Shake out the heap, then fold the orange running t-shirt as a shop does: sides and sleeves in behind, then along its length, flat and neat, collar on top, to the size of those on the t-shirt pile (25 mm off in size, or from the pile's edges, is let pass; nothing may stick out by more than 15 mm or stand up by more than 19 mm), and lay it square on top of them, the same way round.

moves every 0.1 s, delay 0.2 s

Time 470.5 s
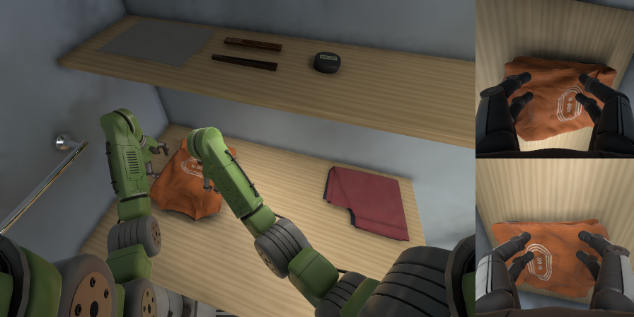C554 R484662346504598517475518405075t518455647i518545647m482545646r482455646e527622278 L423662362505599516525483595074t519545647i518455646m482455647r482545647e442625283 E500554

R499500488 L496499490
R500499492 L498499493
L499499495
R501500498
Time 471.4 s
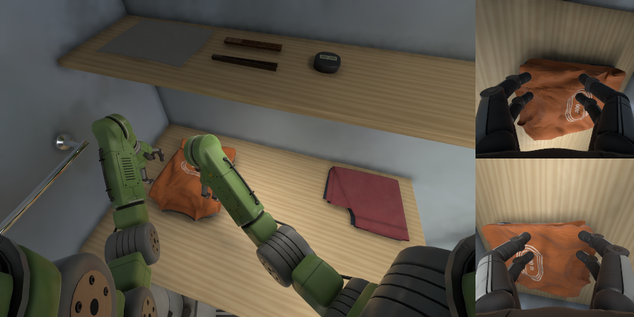C554 R483662341504599516475516405074t518455647i518545647m482545646r482455646e529623275 L420661358504599515525484596074t519545647i518455646m482455647r482545647e442625280 E500554

R515508493498499506500t500501500i500499500m500499500r500501500 L487503504498500504500t500499500i500501500m500501500r500499500
R518510493497500508500t500502500i500498500m500498500r500502500 L485505504497500505500t500498500i500502500m500502500r500498500
R519511492497500509500t500512498i500484497m500485497r500515497e519509488 L484507504497500506500t500489498i500515497m500515497r500485497
R517512492497499509500t500502500i500498500m500498500r500502500e518508487 L485509504496499506500t500476494i500533490m500533490r500467490
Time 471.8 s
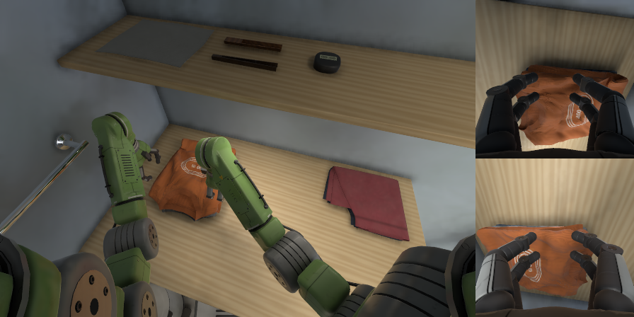C554 R488664339496599513475512404057t518463646i518535646m482535646r482465646e535627271 L415663359500599512526489596056t519537646i518465646m482464646r482535646e440624283 E500554

R515513493497499509500t500507499i500491499m500491499r500509499 L488510503496499506500t500497500i500504500m500504500r500496500
R512514495497499509500t500495501i500507501m500507501r500493501 L491510502497500507500t500509502i500487503m500488503r500513503
R509514497498500509500i500505501m500505501r500495501 L494510502497500506500r500520505
R506515497499500507500 L497512500i500489502
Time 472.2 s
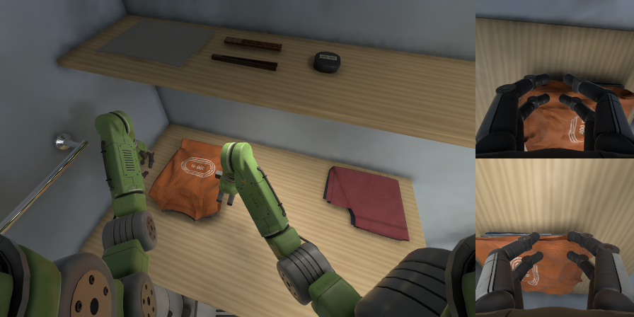C554 R494670336483598508474504403042t518470646i518528646m482528646r482472646e542631266 L408667361491599506525497597025t519523644i518482643m482482643r482518643e439624287 E500554

R504517498500500504500 L498514500
R502518498501500503500 L498516499
R502518498501500503500 L499517499m500499500
R502519498501500503500 L499519498
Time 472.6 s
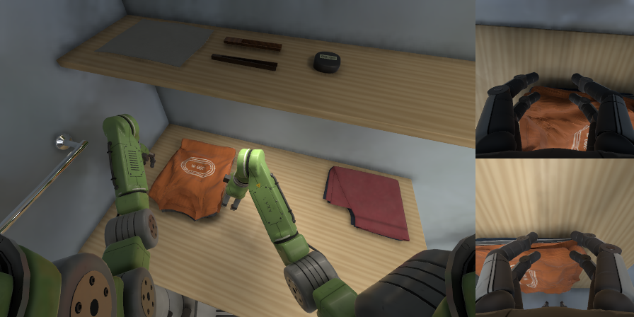C554 R496677336474596507475500403051t518466646i518533647m482533647r482467647e544634263 L406673362487599503525500597051t519534646i518467647m482467647r482533646e439625288 E500554

R502519498501500504500 L499520498
R502518499501500503500 L500520498
R501516499501500503500 L500517499
R501513499 L500513499
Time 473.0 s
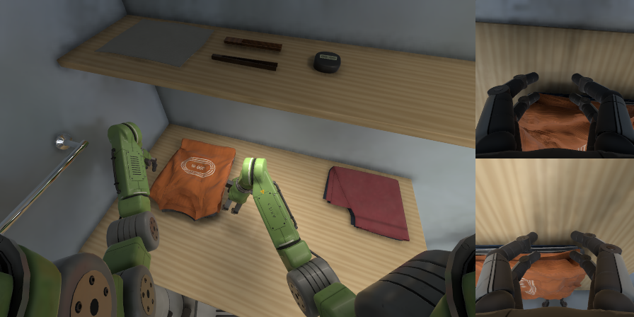C554 R496685335469595508475500403052t518466646i518533647m482533647r482467647e546637260 L406682361487599503525500597051t519534646i518467647m482466647r482534646e439628287 E500554

R501509499501500501500 L500509498
R501504499501500501500 L501505498
L501501498500500501500
L501499499
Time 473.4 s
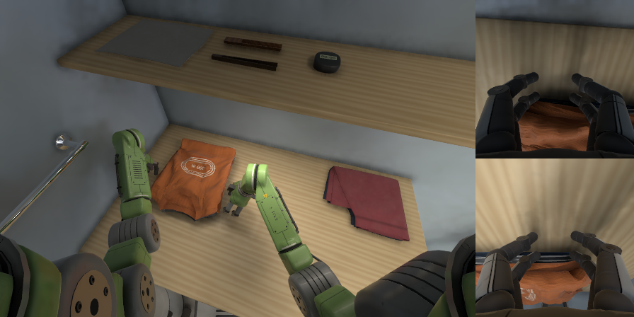C554 R496690335467594509475500403052t518466646i518533647m482533647r482467647e547638259 L406687361487599503525500597051t519534646i518467647m482466647r482534646e439629286 E500554

hold
hold
hold
R500500500
hold
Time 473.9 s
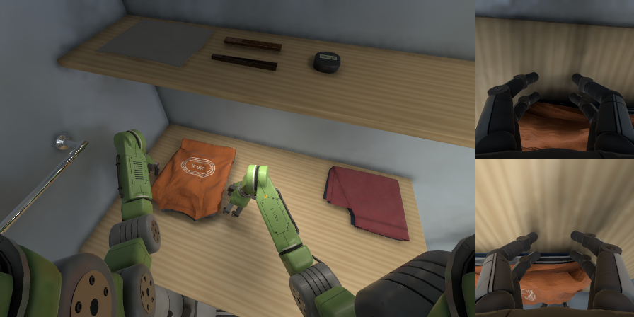C554 R496690335467594509475500403052t518466646i518533647m482533647r482467647e547638259 L406687361486599503525500597051t519534646i518466647m482466647r482534646e440629286 E500554

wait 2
R500499499
R499499500 L501499499500500499500
R498499500 L502499499500500498500
R498499500 L503499498500500498500
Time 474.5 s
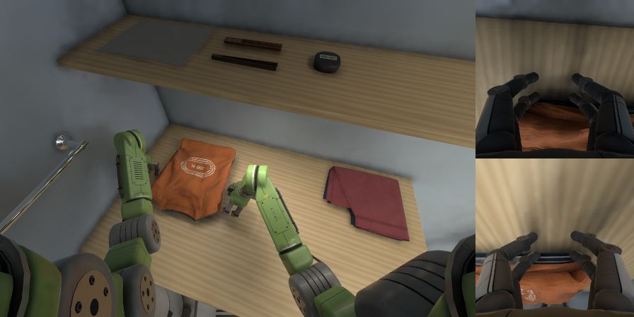C554 R496690336467594509475500403052t518466646i518533647m482533647r482467647e547638259 L406687361487599503525500597051t519534646i518467647m482466647r482534646e439629286 E500554

R498498500 L503499498499500497500
R497498500 L503498498499500497500
R496498500 L503498498499500497500
R497498500 L504499498499500497500
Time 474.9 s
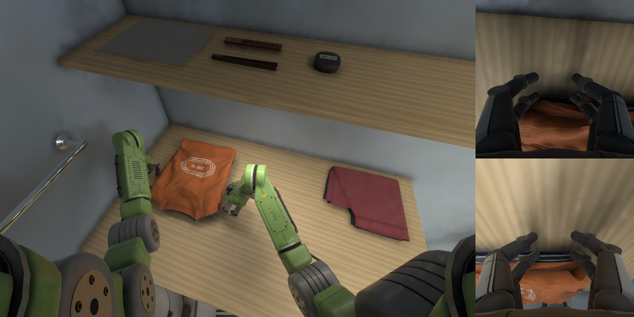C554 R494690336467594509475500403052t518466646i518533647m482533647r482467647e546638260 L407687361491600502525500597051t519534646i518466647m482466647r482534646e439629287 E500554

R497498501 L504499498499500497500
R497498501 L504498499500500497500
R497498500500500501500 L504498499500500496500
R497498500 L503498498499500496500
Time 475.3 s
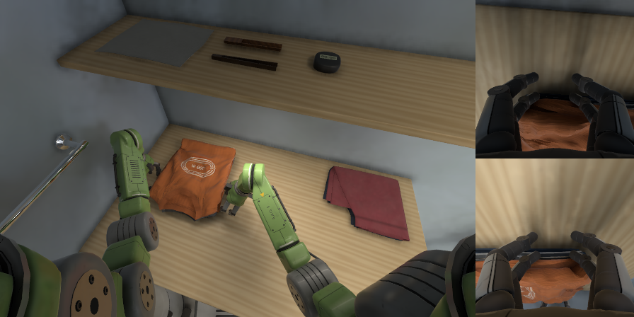C554 R493689337467594509475500403052t518466646i518533647m482533647r482467647e546638261 L408687360495600501525500597051t519534646i518466647m482466647r482534646e438628287 E500554

R497499500 L503499498499500497500
R497499500 L504499498499500497500
R497498500501500501500 L504498498499500496500
R497498500 L503498498499500496500
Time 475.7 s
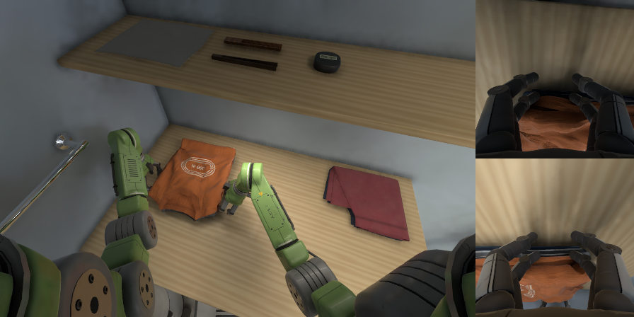C554 R491689337466594509475500403052t518466646i518533647m482533647r482467647e545638262 L410687360501600500525500597051t519534646i518466647m482466647r482534646e437628288 E500554

R498498500500500501500 L503499498499500497500
R498498500500500501500 L504499498499500497500
R497498500 L504498498499500497500
R497499500 L504498499499500496500
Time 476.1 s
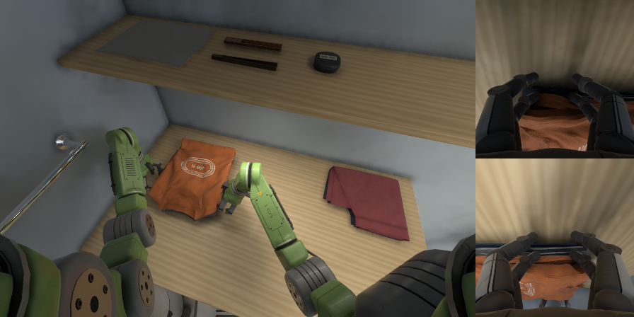C554 R490688337465593509475500403052t518466646i518533647m482533647r482467647e545638262 L411687359506600498525500597051t519534646i518466647m482466647r482534646e436627289 E500554

R498499500500500501500 L503498499
R498499500 L503498498500500497500
hold
R499499500 L502499498500500499500
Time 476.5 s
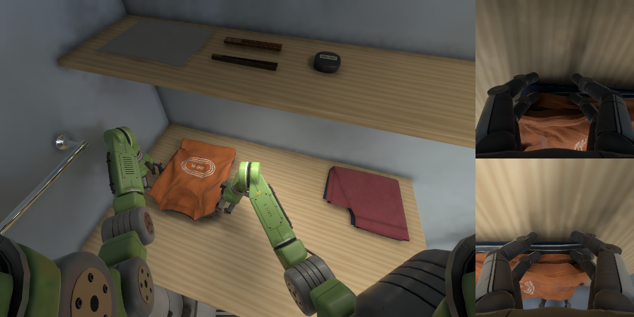C554 R488688338464593509475500403052t518466646i518533647m482533647r482467647e545638263 L412686359510599497525500597051t519534646i518466647m482466647r482534646e436626289 E500554

hold
hold
hold
R504499498 L499499500
R506499497 L496499501500500502500
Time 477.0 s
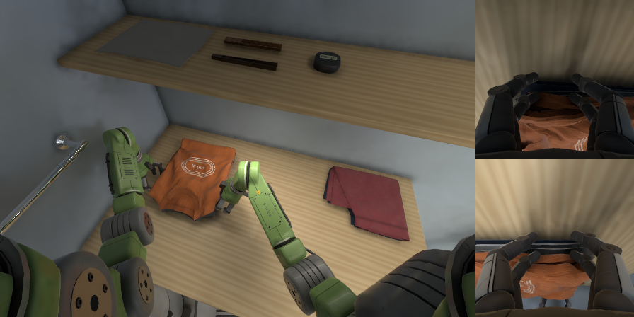C554 R488688338464593509475500403052t518466646i518533647m482533647r482467647e544638263 L413686359511599497525500597051t519534646i518467647m482466647r482534646e435626289 E500554

R509499496 L493498501501500504500
R512499496 L492498502502500505500
R512499496500500499500 L492497502502500506500
R510498496500500498500 L494496501502500507500
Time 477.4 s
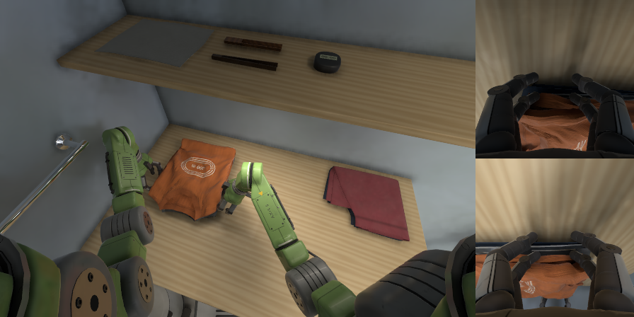C554 R491688337464593509475500403052t518466646i518533647m482533647r482467647e546638261 L410686360507600498525500597051t519534646i518466647m482466647r482534646e435626289 E500554

R507496497500500497500 L497494501502500507500
R504494499499500497500 L499492500501500505500
R501495499
hold
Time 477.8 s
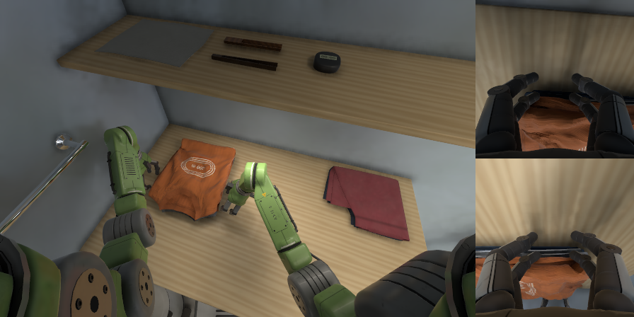C554 R494686336467594509475500403052t518466646i518533647m482533647r482467647e546637260 L407684361498600501525500597051t519534646i518466647m482466647r482534646e437627289 E500554

hold
hold
R501493500500500498500t500497500i500503500m500503500r500497500 L501492500501500502500t500503500i500497500m500497500r500503500
R501486500499500496500t500492500i500509500m500509500r500491500 L501486500501500503500t500508500i500491500m500491500r500509500
R501482500499500496500t500487500i500514500m500514500r500486500 L501483500501500504500t500514500i500486500m500486500r500514500
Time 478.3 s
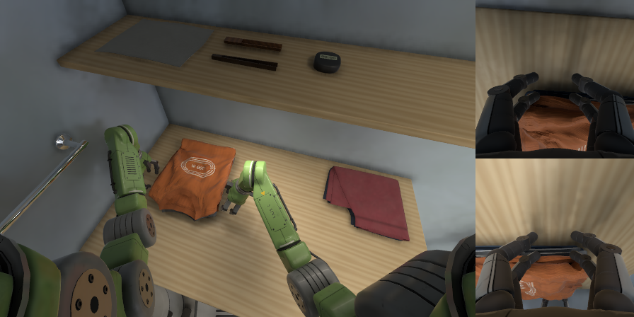C554 R494686336468594508475500403052t518466646i518533647m482533647r482467647e546637261 L407684360498600500525500597051t519534646i518466647m482466647r482534646e437626288 E500554

R501482500499500496500t500484500i500517500m500517500r500483500 L501483500501500503500t500516500i500483500m500483500r500517500
R500485500500500495500 L501484500501500502500m500488500r500512500
R499486500500500495500 L502487499501500500500
R498488501500500495500 L503488499502500499500
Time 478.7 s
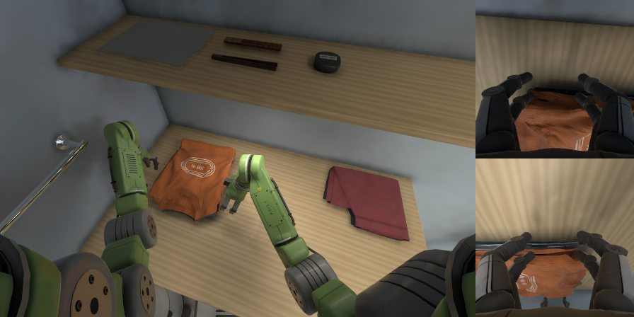C554 R495679336474596507475501403082t518451647i518548647m482548647r482451647e544634264 L407677361493600502525500597082t519549647i518451647m482451647r482549647e438625288 E500554

R498489501501500494500 L504489499502500498500
R496489502502500494500 L505489499502500498500
R495489503501501494500 L506489499502500498500
R493488504501501494500 L508490499503501498500
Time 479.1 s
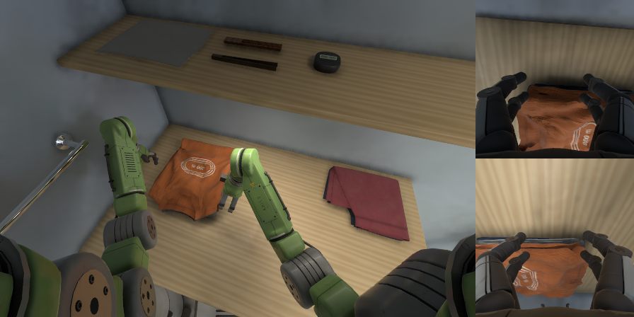C554 R494674337482598509475504403090t518447646i518553647m482553647r482447647e541632267 L408672361495600505525497597089t519553646i518447647m482447647r482553647e438625287 E500554

R492489504501500494500 L510491498502501497500
R491489505502500495500 L511491498502500497500
R490490505502500495500 L511490499502500497500
R489490505502501494500 L513492497502500497500
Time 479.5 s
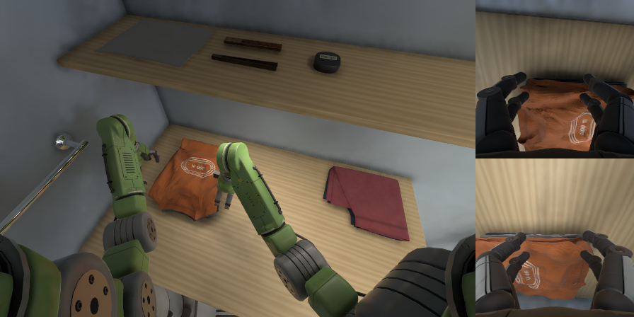C554 R491669339491599510475508404090t518447646i518553647m482553647r482447647e537629271 L412668361498600508526493596089t519553646i518447647m482447647r482553647e439625285 E500554

R489491506501501494500 L513492497502500498500
R489492506501500495500 L512493498502500498500
R490493505501500496500 L511494498502500498500
R493495503501500497500 L509495498
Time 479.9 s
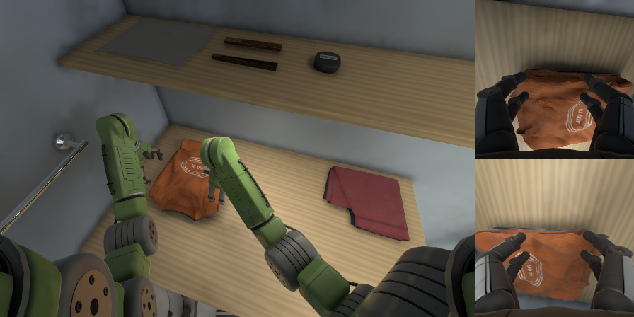C554 R486666342499599512474512404090t518447646i518553647m482553647r482447647e531625276 L417665361502599511525489596089t519553646i518447647m482447647r482553647e441625283 E500554

R495497502501500498500 L508497498501500499500
R498498501
hold
hold
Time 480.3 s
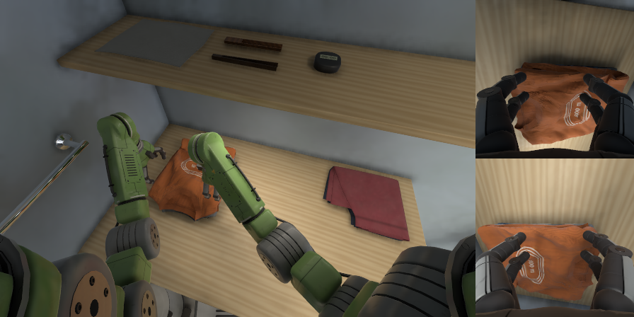C554 R483664344504599514475514404090t518447646i518553647m482553647r482447647e528623278 L420664360503599513525486596089t519553646i518447647m482447647r482553647e442625282 E500554

hold
R504500497500500501500t500508500i500495500m500494500r500506500 L498500499t500490500i500505500m500505500r500494500
R506502494500501502500t500513500i500489500m500489500r500511500 L495500499499500501500t500485500i500511500m500510500r500489500
R509504491499502504500t500512500i500488500m500488500r500512500 L491501499498500502500i500512500m500511500r500488500
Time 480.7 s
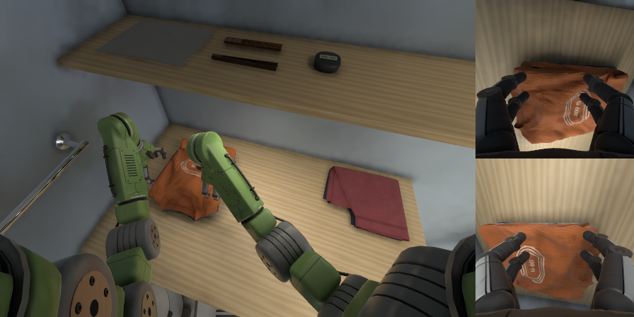C554 R483664344503599514475514404088t518449646i518552647m482552647r482448647e528623277 L420664360504599513525486596087t519551647i518448647m482448647r482552647e441625282 E500554

R512505490499502505500i500488500m500488500r500512500 L489503499498500503500t500494500i500512500m500511500r500488500
R514506488499502507500t500503500i500490500m500495500r500510500 L487506499498500503500i500510500m500511500r500495500
R515508487498502507500t500503500i500495500m500495500r500505500 L485506499497500503500t500497500i500505500m500505500r500495500
R514510488498502507500t500504500i500496500m500495500r500504500 L485507499497499504500t500496500i500504500m500505500r500496500
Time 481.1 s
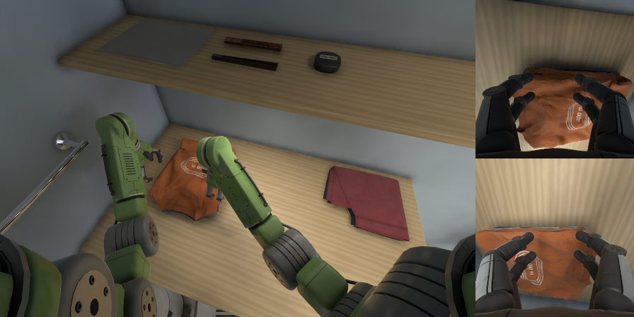C554 R487666340496599513471511405062t518460647i518538647m482539647r482462647e534627272 L415666360500599510526490596061t519538647i518462647m482461647r482538647e440625284 E500554

R512511489498502508500t500505500 L488508499497499504500t500496499i500506499m500506499r500493499
R511511490498502508500i500493499m500494499r500507499 L490509499497500504500t500486497i500521495m500521495r500479495
R510512491499503508500t500512498i500481496m500483496r500518496 L492510498497500503500t500497500i500504500m500504500r500496500
R507513493499502507500t500501500i500501500m500501500r500499500 L494511498498500503500t500502501i500495501m500495501r500504501
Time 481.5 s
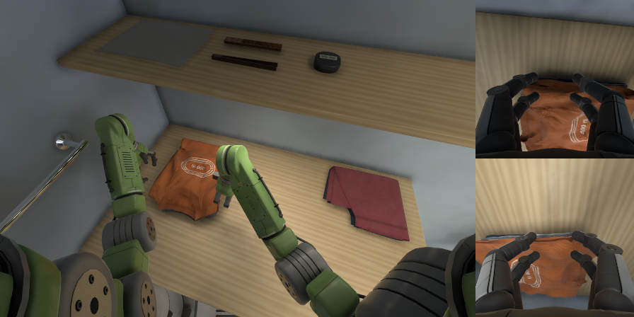C554 R492671335485598510468505406053t518465647i518534647m482534646r482467647e540632266 L409670360495600505525496597045t519532646i518471646m482471646r482530645e439624286 E500554

R505514495499502506500i500505501m500504501 L496511498498500503500
R504514496500502505500 L498513498
R503516496501501504500 L499515498
R502519496501500504500t500499500r500499500 L500517498
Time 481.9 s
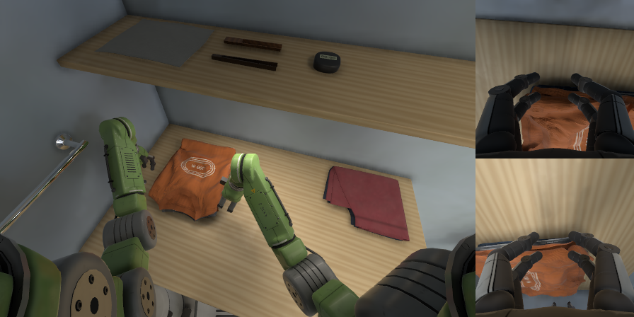C554 R494677333477597510464501407049t518467646i518532647m482533646r482467646e544635262 L407675360492600502525500597051t519533647i518467646m482467647r482533646e438625287 E500554

R502519497501501504500 L500517498500500499500
R502518498502501504500 L500517498
R501516498502501503500 L500516498500500499500
R500512499501500503500 L501512498500500498500
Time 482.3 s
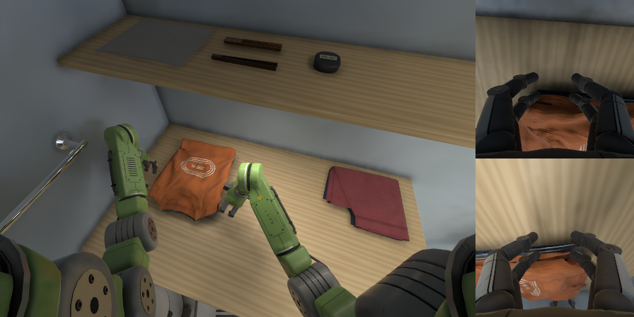C554 R494685332472595511463500407051t518466646i518533647m482533647r482466646e547638258 L406683359493600502525500597051t519534647i518466647m482466647r482534646e438628286 E500554

R498508499501500502500 L503508498499500496500
R497505500 L504505497499500495500
R497503500501500501500 L504503498499500496500
R498501500 L504501498500500497500
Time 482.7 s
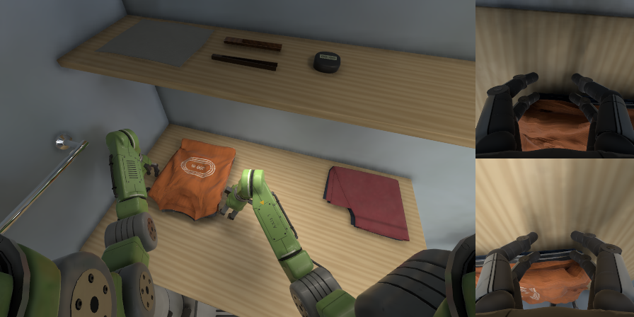C554 R493689332469594513463500407051t518466646i518533647m482533647r482466646e548639256 L407687359498600500525500597051t519534647i518466647m482466647r482534646e437628287 E500554

R499500500 L503499499500500498500
R499499500 L503499498500500498500
R498499500 L504499498499500497500
R497499500500500501500 L504499498499500497500
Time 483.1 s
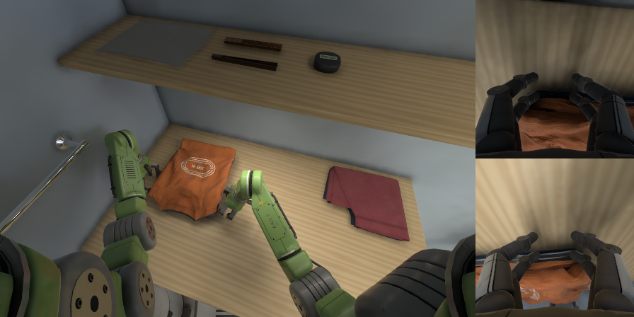C554 R492689333468594513463500407051t518466646i518533647m482533647r482466646e547639257 L408688358502600500525500597051t519534647i518466647m482466647r482534646e437628287 E500554

R497499500 L504498498499500496500
R498499500 L505499498499500496500
R498499500501500501500 L505499498499500496500
R497499500 L505499497499500496500
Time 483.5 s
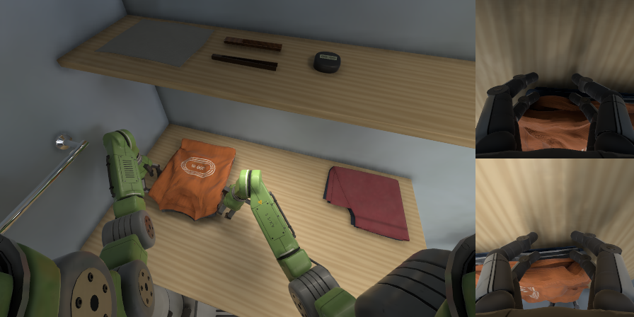C554 R491689333468594513463500407051t518466646i518533647m482533647r482466646e547639257 L410687358507600498525500597051t519534647i518466647m482466647r482534646e436627288 E500554

R497499500 L505498497499500496500
R497498500 L505498498499500496500
R497498500 L505499498499500496500
R497498500500500501500 L505499498499500496500
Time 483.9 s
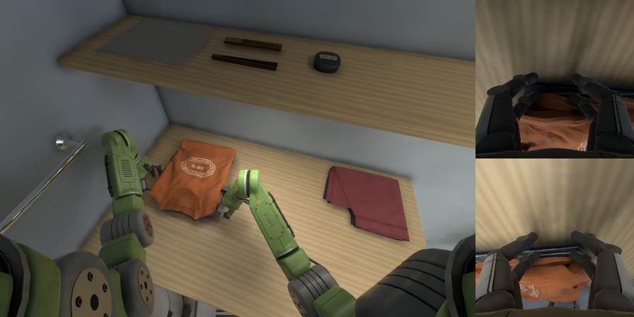C554 R489689334467593513463500407051t518466646i518533647m482533647r482466646e547639258 L412687357513599497525500597051t519534647i518466647m482466647r482534646e435626288 E500554

R497499500 L506499498499500495500
R497499501 L506499498499500495500
R497499501501500501500 L505499498499500496500
R498499500 L504499498499500497500
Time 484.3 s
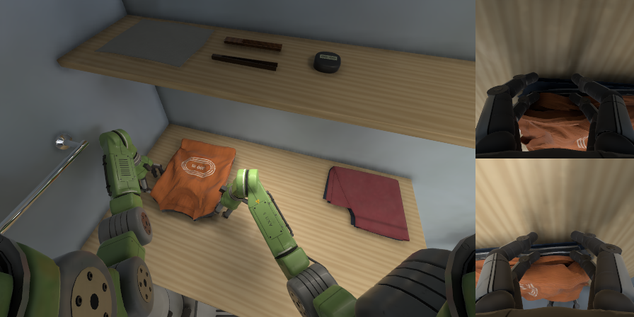C554 R488689334466593513463500407051t518466646i518533647m482533647r482466646e546639258 L414687357520598495525500597051t519534647i518466647m482466647r482534646e434626289 E500554

R498499499 L504499498499500497500
Rm500501500 L503499498499500497500
R499499500 L503499498
R500499500
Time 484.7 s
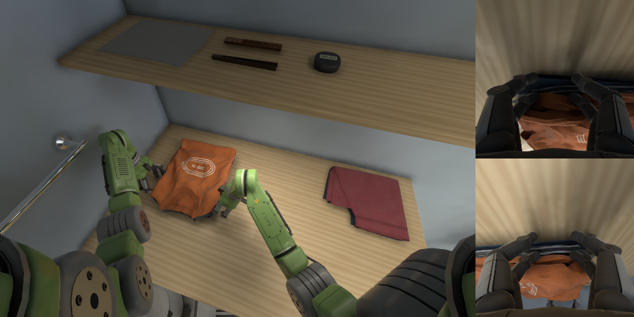C554 R487688334466593514463500407051t518466646i518533647m482534647r482466646e546639259 L416687356524597493526500597051t519534647i518466647m482466647r482534646e433625290 E500554

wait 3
Lr500501501
R501499499 L500499500
R502499499 L499499500501500501500
R503500498 L498499500501500503500
